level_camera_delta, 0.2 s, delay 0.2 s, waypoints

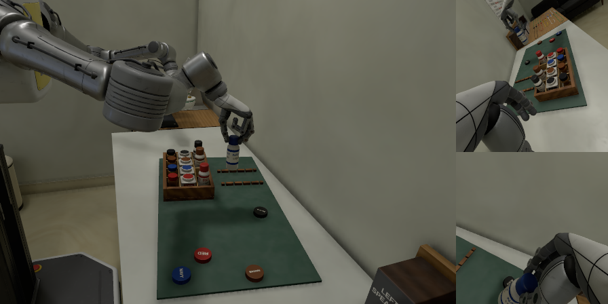R 48 366 873, 0 100 0, 100 0 4, 23, tips 15 28 134, 26 69 136, 7 66 135, -11 46 60. L -210 425 1369, 0 100 0, -64 0 77, 60, tips 12 -13 134, 26 -89 136, 7 -89 135, -11 -44 71. Base. Camera 636, 3 43 90, 100 -7 0

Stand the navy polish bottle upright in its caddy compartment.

R438510581499502501485t501515497i498492498m500495498r500499501 L500500500500499500501t500500500i500500500m500500500r500500500 B500501500
